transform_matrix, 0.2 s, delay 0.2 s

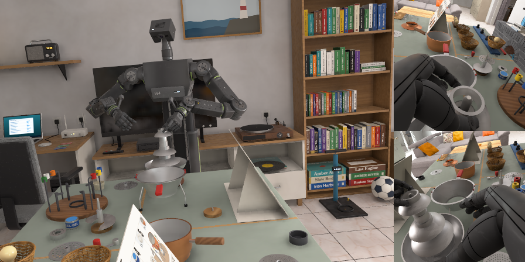R 422 -130 1039, -7 79 -61, 100 9 0, 81, tips 13 -10 103, 18 89 104, 3 90 105, -11 90 102, -24 88 86. L 502 51 1017, 32 -73 -60, -92 -40 0, 26, tips 12 -12 104, 13 -64 105, 5 -38 52, -9 -35 47, -18 -35 43. Base. Camera 2134 488 1348, -97 -16 -20, -15 99 -8
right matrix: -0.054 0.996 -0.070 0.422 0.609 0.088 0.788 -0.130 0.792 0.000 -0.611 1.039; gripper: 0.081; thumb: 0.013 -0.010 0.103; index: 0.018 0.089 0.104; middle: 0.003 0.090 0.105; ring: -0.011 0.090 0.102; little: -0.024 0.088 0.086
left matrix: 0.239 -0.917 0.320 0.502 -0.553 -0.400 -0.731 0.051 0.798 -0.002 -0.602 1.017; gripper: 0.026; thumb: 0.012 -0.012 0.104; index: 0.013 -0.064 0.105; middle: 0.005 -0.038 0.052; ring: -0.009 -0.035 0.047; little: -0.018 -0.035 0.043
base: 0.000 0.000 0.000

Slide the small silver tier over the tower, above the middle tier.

left matrix: 0.233 -0.917 0.325 0.502 -0.540 -0.400 -0.741 0.050 0.809 -0.002 -0.588 1.009; gripper: 0.011; thumb: 0.014 -0.026 0.103; index: 0.014 -0.051 0.104
